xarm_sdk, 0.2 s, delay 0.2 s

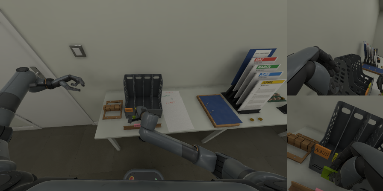R 464 52 155, 7 30 -95, 100 4 8, 1, tips 16 38 123, 24 55 124, 6 55 125, -13 41 57. L 569 406 331, -16 -80 -57, -81 44 -39, 22, tips 16 -27 123, 25 -66 124, 6 -66 125, -13 -40 66. Base. Head 1 48. Camera 129 1 743, 67 1 -74, 1 -100 0
right.set_servo_cartesian([464.0, 51.7, 155.5, 175.0, -17.2, 93.7])
right.set_gripper_position(4)
right.move_thumb(16.5, 37.9, 122.8)
right.move_index(24.2, 55.3, 124.1)
right.move_middle(5.6, 54.6, 124.7)
right.move_ring(-13.4, 41.5, 57.1)
left.set_servo_cartesian([569.2, 406.4, 331.2, -145.8, -46.2, -144.4])
left.set_gripper_position(195)
left.move_thumb(16.4, -27.4, 123.4)
left.move_index(25.2, -65.9, 124.5)
left.move_middle(5.6, -66.0, 124.7)
left.move_ring(-13.1, -39.9, 66.4)
base.move(0.0, 0.0, 0.0)
head.move(0.6, 47.9)

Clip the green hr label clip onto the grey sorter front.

right.set_servo_cartesian([511.7, -13.5, 172.9, 175.1, -14.6, 91.8])
right.set_gripper_position(0)
right.move_thumb(20.7, 65.9, 109.4)
right.move_index(23.3, 39.6, 117.3)
right.move_middle(5.6, 39.3, 116.0)
right.move_ring(-13.3, 41.5, 57.0)
left.set_servo_cartesian([569.5, 406.6, 330.9, -145.8, -46.2, -144.3])
left.set_gripper_position(197)
left.move_thumb(16.5, -27.3, 123.4)
left.move_index(25.0, -65.9, 124.5)
left.move_middle(5.6, -66.3, 124.9)
left.move_ring(-13.3, -39.9, 66.5)
